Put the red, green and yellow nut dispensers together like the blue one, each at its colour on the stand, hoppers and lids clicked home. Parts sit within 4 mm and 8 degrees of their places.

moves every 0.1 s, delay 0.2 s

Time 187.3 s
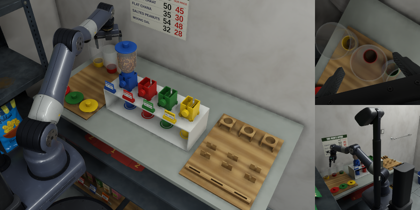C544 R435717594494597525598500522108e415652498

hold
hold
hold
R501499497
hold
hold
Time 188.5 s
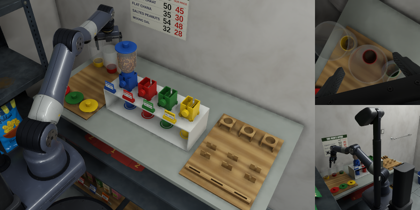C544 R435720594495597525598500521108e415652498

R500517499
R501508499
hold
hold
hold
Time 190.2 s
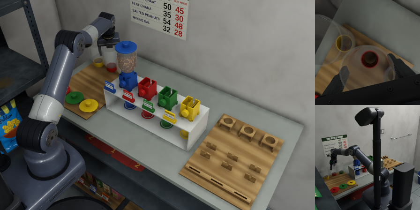C544 R435728594494597525598500521087e415654499

R480474461
R480475456
R482476453
R485477452
R488477452
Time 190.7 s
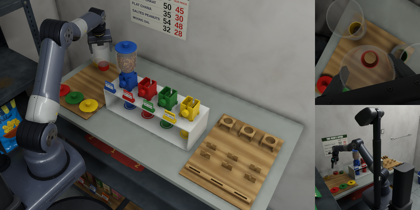C544 R426715578494596526598500521087e409634484

R492477450
R495479450
R499479449
R502479450
R507478449
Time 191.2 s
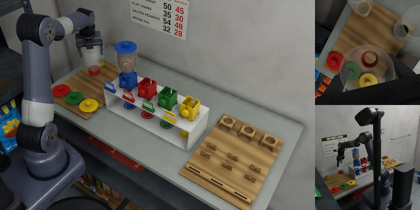C544 R419704553494596526598500521087e403618460

R510479451
R514480452
R518480454
R523480455
R527481458
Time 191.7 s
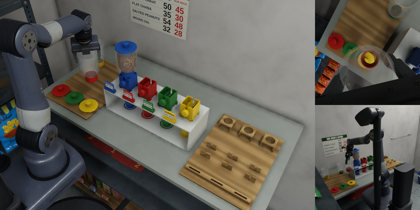C544 R423693526494596526598500521087e397611435

R533481460
R537482464
R542483471
R547484476
R550485483
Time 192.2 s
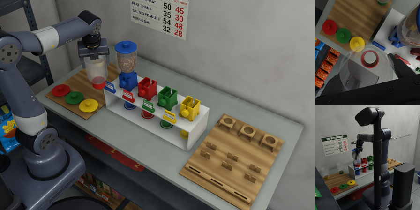C544 R438683504494596526598500522087e391610422

R553487489
R554490499
R554492507
R550495516
R546499522
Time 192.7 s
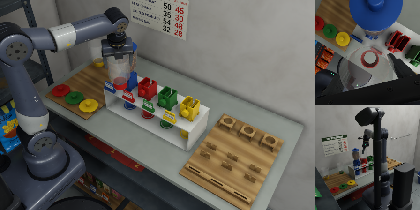C544 R464676496494596526598500522087e400610430

R538504525
R529507524
R516510516
R506512507
R501507502
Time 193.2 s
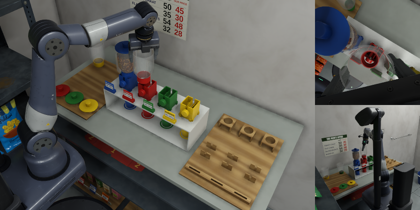C544 R486676507494597525598501522087e420616443

hold
hold
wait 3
R499500499
hold
hold
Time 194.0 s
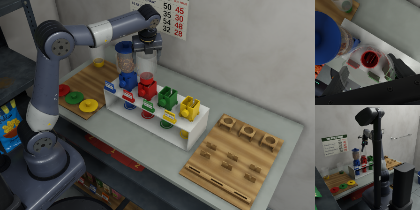C544 R488680509494597525598500521087e422617445

hold
R500500499
R501502499
R502504499
R501504499
R500504499
R499504499
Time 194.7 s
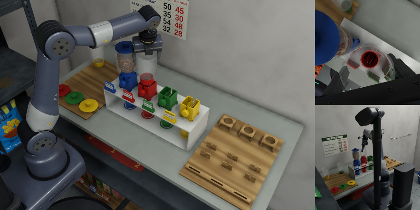C544 R489681509494597525598500521087e423617445

R499505499
R500504499
R500507499
R500509500
R500511500
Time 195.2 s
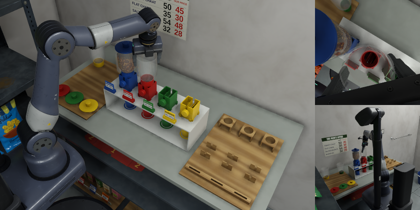C544 R489683509495597526598500521087e423617445

R500513500
R500516500
R500518500
R500520500
R501500501
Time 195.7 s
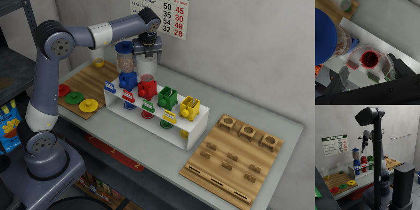C544 R488683509495596526598499521087e423617445

hold
hold
hold
hold
hold
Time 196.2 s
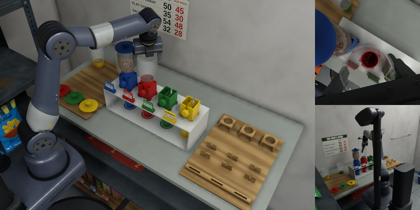C544 R489683509494597525598500521087e423618445

R499500499500500500521
hold
hold
hold
hold
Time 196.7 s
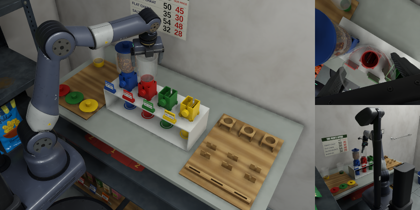C544 R489683509494597525598500521106e423617445

hold
R500495499
R500488499
R500478499
R499468500
R497464504
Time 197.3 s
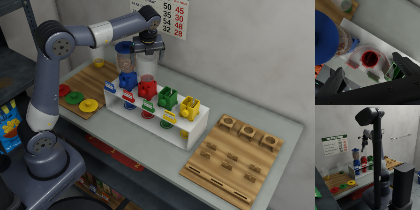C544 R489680509494597525598500521108e423617445

R494466511
R489474522500499500500
R483481535
R478488544500498500500
R477495546
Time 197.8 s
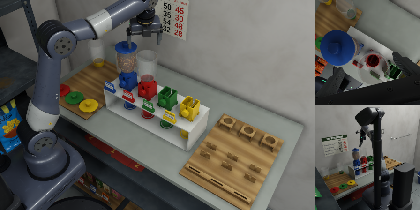C544 R485663516495597525598500522108e423618448

R477501547501498500500
R477506547501498500500
R478511545500498500500
R478517544500498500500
R479523542501498500500
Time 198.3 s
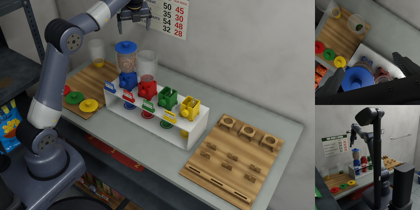C544 R473663542494597525597500525108e424624461

R480528539501498500500
R483532535501498500500
R484535533501498500500
R485538529500498500500
R487542526500498500500
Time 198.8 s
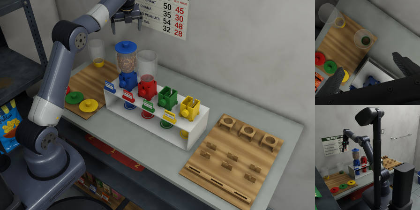C544 R463678564493597525596500529108e424633476

R489545522501498500500
R490546519501498500500
R491545515
R493543512500499500500
R496535507
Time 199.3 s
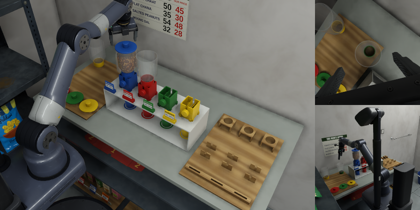C544 R456702577492597524595500533108e424641486

R499525502
R500515499
R500504499
hold
R500499499
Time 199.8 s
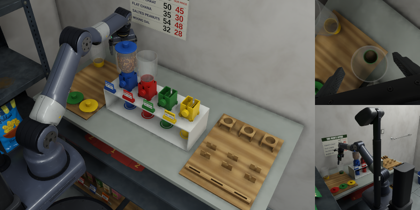C544 R455717580492597524594500533108e424646490

hold
hold
hold
R501499498
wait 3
R500505499
R500513499500500501500
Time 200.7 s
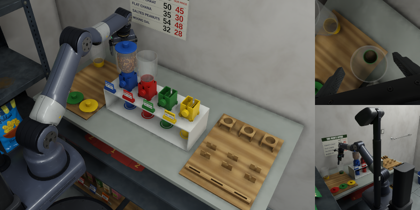C544 R455717580492597524594500533108e424646490

R500522499
R501527499
R500524498
R500517499
R500509499
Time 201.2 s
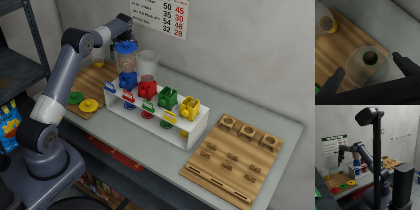C544 R455726580491597524594501533108e425649492

hold
hold
R500498498501500500468
R500499499
hold
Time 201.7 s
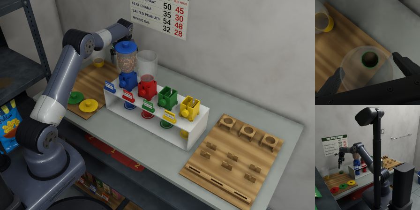C544 R455731580491597524594501533108e426650492

hold
hold
hold
R500498498
R500491498
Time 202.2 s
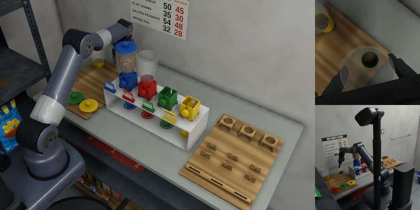C544 R455731580491596525594500533089e426650492

R499482497
R492474492
R483469485
R475465476
R471464470
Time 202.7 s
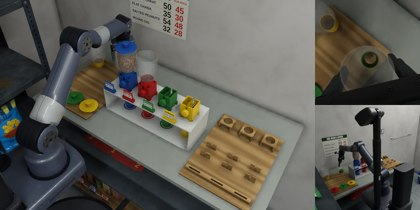C544 R453723578491596525594500533089e424646490

R471464465
R474466463
R476466460
R480468458
R483468455
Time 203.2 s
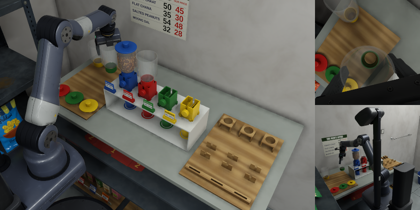C544 R438704562491596525594500533089e413627473

R487468453
R493469451
R498470450
R505473450
R511475451
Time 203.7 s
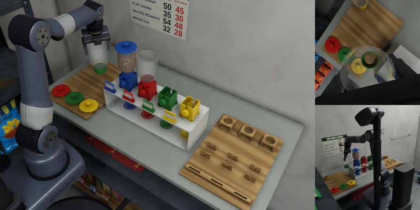C544 R431688537491596525594500533089e404614449

R517477451
R522479452
R529481454
R534484457
R538487461
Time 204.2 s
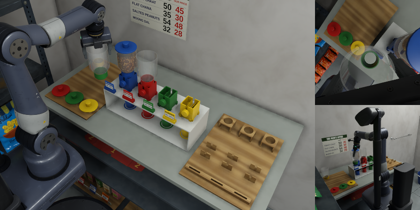C544 R439676511491596525594500533089e396610429

R542488463
R546490466
R549492470
R551495475
R554497478
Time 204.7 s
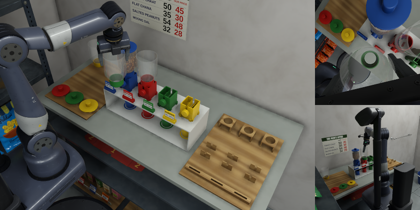C544 R460669491491596525594500533089e396610426

R555499483
R556500488
R556501494
R555503501
R550506510
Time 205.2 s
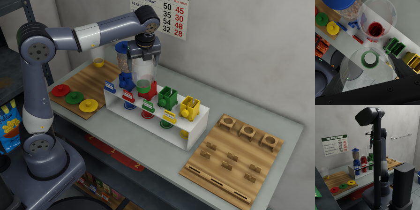C544 R489668482491596525594500533089e414613433

R543510519
R529514524
R515517525
R505517518500500499500
R500516507
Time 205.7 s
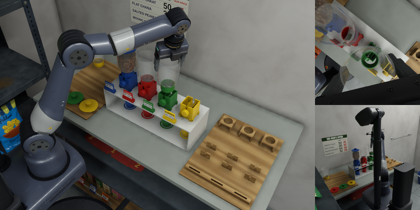C544 R511674490491597525594500533089e437623442

R498510501
hold
R499499500
hold
hold
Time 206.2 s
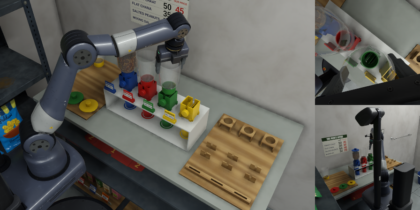C544 R512680493492597524594500533089e439625444

R498501499
R497502500
R497503500
R499504500
R500504499
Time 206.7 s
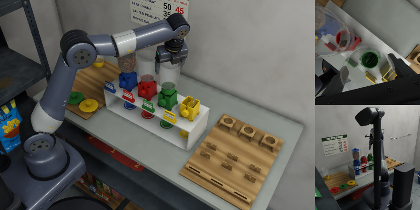C544 R511681494491597524594500533089e439625445

R499504499
R499505499
R499505500
R499507500
R499509500
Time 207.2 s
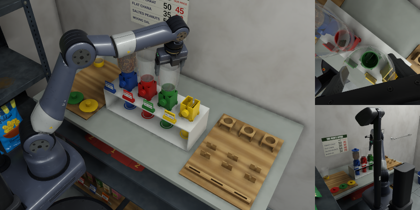C544 R511683494492597525594499533089e439625444

R500511500
R500514500
R500516500
R500518501
R500520501
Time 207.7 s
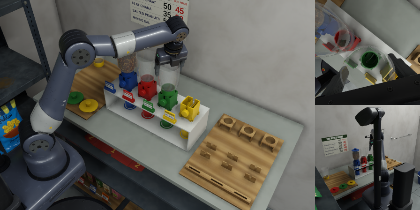C544 R511683493492596525594499533089e439624444

R501500501500500500500
R500500501500500500500
hold
hold
hold
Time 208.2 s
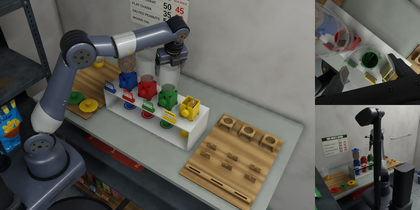C544 R511683494492597525594500533089e439625444

hold
R500499500500500500500
hold
hold
R499499499
R499499499500500500519
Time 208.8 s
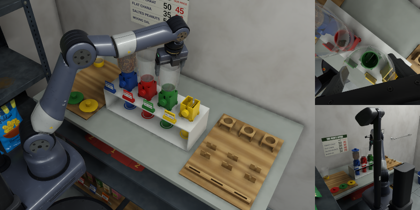C544 R511683494492597524594500533089e439625445

hold
hold
hold
hold
R499495500
R499488500
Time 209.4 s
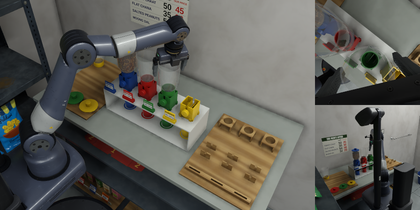C544 R511683494492597524594500533108e439625445

R499477500
R498466501
R492464508
R484468518
R475476528501501500500
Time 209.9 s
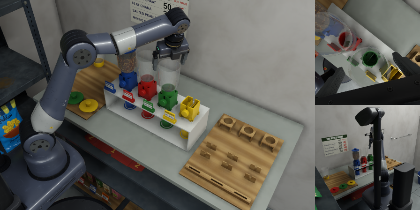C544 R511674494492597524594500533108e439625445

R468480536
R464486541502501501500
R464492542502502501500
R463496543502503501500
R463499542503502500500
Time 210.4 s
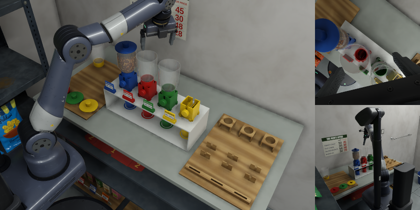C544 R497661510491596526595500532108e433623450

R463503543503502500500
R463505543503502501500
R465507541503502501500
R465509540503502501500
R464511541503503501500
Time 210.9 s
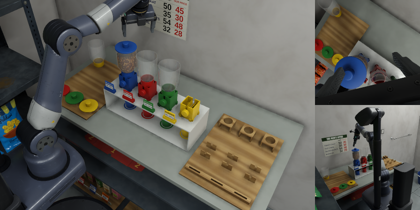C544 R477661535492595530596499528108e425622457

R464513541503503501500
R465515541503502500500
R465517541503502500500
R465519540503502501500
R467520538503502501500
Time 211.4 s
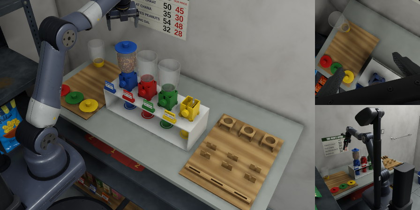C544 R459668557492593535597499523108e419624465

R468522538503502501500
R468523538503502500500
R468526538503503500500
R468527537503503501500
R469529535503502501500
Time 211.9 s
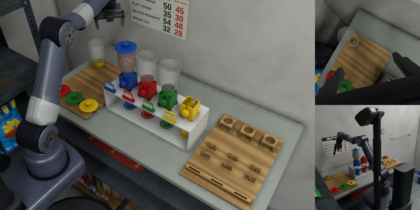C544 R441680579493592539598499519108e414630477

R470530534503502501500
R471533533502502501500
R473535532502502500500
R477537528502501500500
R480537523
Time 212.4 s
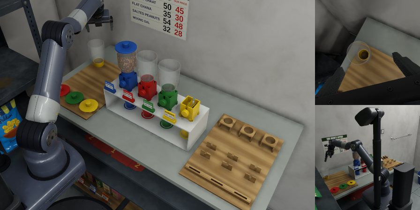C544 R424697600494590543599500515108e409641491

R486532515
R493524507501501500500
R498514501
hold
hold
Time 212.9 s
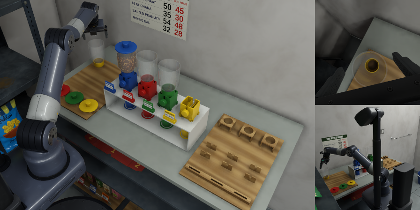C544 R415715611494589545599500513108e405653501

hold
R501500498
R500506497
R500513496
R500520496
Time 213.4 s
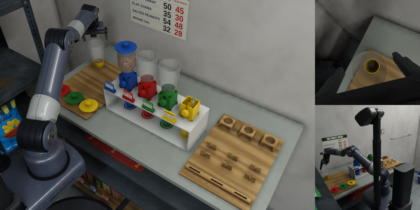C544 R415717611494589545599500513108e405653501

R500525496500499501500
R500524497
R500517498
R500508498
hold
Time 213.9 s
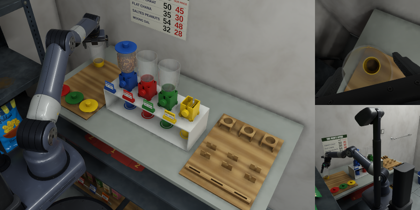C544 R414729610493589545599501513108e406655502

hold
R500499499
R500499499500500500468
hold
hold
hold
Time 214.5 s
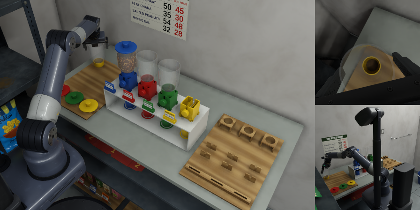C544 R414731610493589545599501513103e406656502

hold
hold
R501497498
R501491498
R500483497
R498475488
